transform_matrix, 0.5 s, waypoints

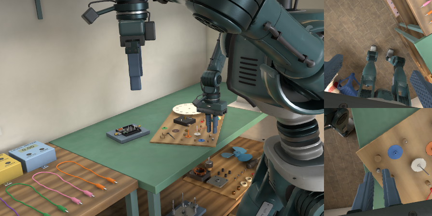R 141 -386 56, 0 0 -100, 79 -61 0, 15. L 392 141 410, 0 0 -100, 0 -100 0, 110. Base. Camera 352 837 571, -1 -95 -32, -100 3 -5
right matrix: 0.610 0.792 -0.002 0.141 0.792 -0.610 0.004 -0.386 0.002 -0.004 -1.000 0.056; gripper: 0.015
left matrix: 1.000 0.000 0.000 0.392 0.000 -1.000 -0.001 0.141 0.000 0.001 -1.000 0.410; gripper: 0.110
base: 0.000 0.000 0.000

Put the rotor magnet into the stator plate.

right matrix: 0.610 0.792 -0.003 0.140 0.792 -0.610 0.004 -0.386 0.002 -0.005 -1.000 0.026
left matrix: 1.000 0.000 0.000 0.392 0.000 -1.000 0.000 0.140 0.000 0.000 -1.000 0.410
